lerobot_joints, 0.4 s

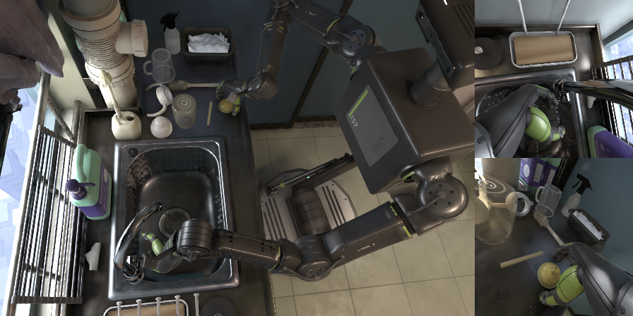R joints 47 68 -77 133 -152 102 -43, 360 -334 17, 16 5 -99, 35 -94 0, 71, tips 15 4 124, 24 90 126, 7 90 125, -10 40 64, -21 39 59. L joints 55 8 -27 64 24 -85 130, 692 111 98, 52 -64 -57, -5 -68 73, 43, tips 15 -18 125, 24 -76 125, 7 -76 125, -10 -40 66, -21 -39 60. Torso joints 394. Base. Camera 604 323 1015, -20 -40 -89, -96 26 10
{"right_j1.pos": 46.7, "right_j2.pos": 68.0, "right_j3.pos": -76.6, "right_j4.pos": 133.2, "right_j5.pos": -152.3, "right_j6.pos": 102.3, "right_j7.pos": -42.5, "right_grip.pos": 74, "right_thumb_x.pos": 14.9, "right_thumb_y.pos": 3.6, "right_thumb_z.pos": 124.4, "right_index_x.pos": 23.8, "right_index_y.pos": 89.8, "right_index_z.pos": 125.5, "right_middle_x.pos": 6.8, "right_middle_y.pos": 90.4, "right_middle_z.pos": 125.3, "right_ring_x.pos": -9.8, "right_ring_y.pos": 40.2, "right_ring_z.pos": 64.0, "right_little_x.pos": -21.0, "right_little_y.pos": 38.7, "right_little_z.pos": 59.2, "left_j1.pos": 55.2, "left_j2.pos": 7.8, "left_j3.pos": -26.7, "left_j4.pos": 63.7, "left_j5.pos": 24.3, "left_j6.pos": -85.4, "left_j7.pos": 130.1, "left_grip.pos": 45, "left_thumb_x.pos": 14.7, "left_thumb_y.pos": -17.7, "left_thumb_z.pos": 124.6, "left_index_x.pos": 23.8, "left_index_y.pos": -75.7, "left_index_z.pos": 125.3, "left_middle_x.pos": 6.5, "left_middle_y.pos": -76.5, "left_middle_z.pos": 125.1, "left_ring_x.pos": -9.8, "left_ring_y.pos": -40.2, "left_ring_z.pos": 66.1, "left_little_x.pos": -21.3, "left_little_y.pos": -39.4, "left_little_z.pos": 60.0, "t1.pos": 394.1, "forward.pos": 0.0, "left.pos": 0.0, "turn_left.pos": 0.0}

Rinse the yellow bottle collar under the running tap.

{"right_j1.pos": 47.5, "right_j2.pos": 68.5, "right_j3.pos": -75.8, "right_j4.pos": 134.2, "right_j5.pos": -150.9, "right_j6.pos": 103.2, "right_j7.pos": -43.0, "right_grip.pos": 74, "right_thumb_x.pos": 14.7, "right_thumb_y.pos": 3.4, "right_thumb_z.pos": 124.5, "right_index_x.pos": 23.8, "right_index_y.pos": 89.6, "right_index_z.pos": 125.5, "right_middle_x.pos": 5.8, "right_middle_y.pos": 89.5, "right_middle_z.pos": 125.4, "right_ring_x.pos": -9.8, "right_ring_y.pos": 40.2, "right_ring_z.pos": 66.0, "right_little_x.pos": -20.7, "right_little_y.pos": 38.8, "right_little_z.pos": 59.3, "left_j1.pos": 55.2, "left_j2.pos": 7.8, "left_j3.pos": -26.7, "left_j4.pos": 63.8, "left_j5.pos": 24.3, "left_j6.pos": -85.5, "left_j7.pos": 130.1, "left_grip.pos": 45, "left_thumb_x.pos": 14.7, "left_thumb_y.pos": -17.7, "left_thumb_z.pos": 124.6, "left_index_x.pos": 23.7, "left_index_y.pos": -75.4, "left_index_z.pos": 125.4, "left_middle_x.pos": 6.8, "left_middle_y.pos": -76.0, "left_middle_z.pos": 125.3, "left_ring_x.pos": -9.9, "left_ring_y.pos": -40.2, "left_ring_z.pos": 66.1, "left_little_x.pos": -21.1, "left_little_y.pos": -39.4, "left_little_z.pos": 60.2, "t1.pos": 394.1, "forward.pos": 0.0, "left.pos": -0.1, "turn_left.pos": 0.0}
